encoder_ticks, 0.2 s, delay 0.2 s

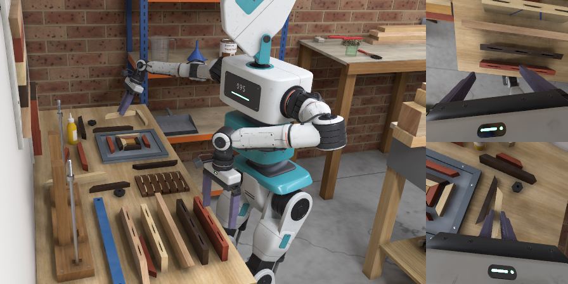R joints 135 115 -123 54 -91 68 -56, 243 -811 82, 43 -10 -90, -7 -99 8, 19. L joints 108 56 -117 117 -87 75 -121, 400 250 138, 0 0 -100, 0 -100 0, 128. Torso joints 362. Base. Camera 1167 1235 957, -54 -73 -42, -82 57 6
3589,3357,647,2662,1013,2823,1407,19,3273,2683,717,3384,1061,2897,671,128,362,0,0,2048

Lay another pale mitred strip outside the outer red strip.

3507,3429,743,2828,1067,2985,1174,0,3273,2683,717,3384,1061,2898,671,128,361,0,0,2048
